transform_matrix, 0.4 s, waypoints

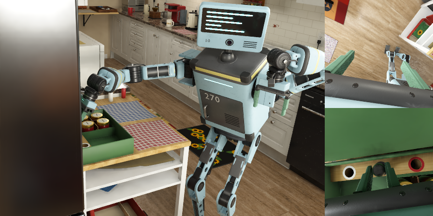R 741 -402 127, 48 -13 -86, -26 -97 0, 29. L 350 357 325, 0 0 -100, 0 -100 0, 110. Base. Camera 1654 837 848, -72 -57 -39, -64 76 6
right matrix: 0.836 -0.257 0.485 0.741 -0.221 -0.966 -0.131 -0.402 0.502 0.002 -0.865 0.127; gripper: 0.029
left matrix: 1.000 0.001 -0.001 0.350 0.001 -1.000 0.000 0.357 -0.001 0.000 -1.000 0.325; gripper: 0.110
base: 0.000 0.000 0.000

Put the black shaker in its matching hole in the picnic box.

right matrix: 0.836 -0.257 0.485 0.743 -0.221 -0.966 -0.131 -0.402 0.502 0.002 -0.865 0.118; gripper: 0.000
left matrix: 1.000 0.001 -0.001 0.350 0.001 -1.000 0.000 0.357 -0.001 0.000 -1.000 0.326
